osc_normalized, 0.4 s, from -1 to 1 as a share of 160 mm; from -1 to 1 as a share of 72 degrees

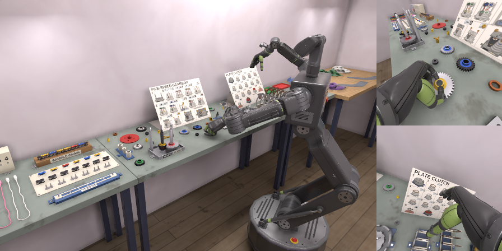R 458 -431 322, 9 15 -98, 86 -51 0, 96, tips 15 -12 123, 21 106 124, 4 106 125, -13 107 122, -28 104 102. L 539 154 7, 39 -26 -88, -56 -83 0, 10, tips 18 -29 106, 18 -64 108, 6 -44 63, -10 -41 57, -21 -41 52. Base. Camera -142 1541 769, 47 -77 -42, -85 -52 -1

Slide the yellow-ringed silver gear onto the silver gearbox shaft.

[-0.002, 0.000, 0.001, 0.000, 0.000, 0.000, -1.00, 0.000, 0.000, 0.000, 0.000, 0.000, 0.000, 0.000, 0.000, 0.000, 0.000, 0.000, 0.000, 0.000, 0.000, 0.000, -0.002, -0.001, 0.126, 0.000, 0.000, 0.000, 1.00, 0.002, -0.001, -0.004, -0.001, -0.006, 0.004, 0.000, 0.000, 0.000, 0.002, -0.009, -0.006, 0.000, 0.000, 0.000, 0.000, 0.000, 0.000]
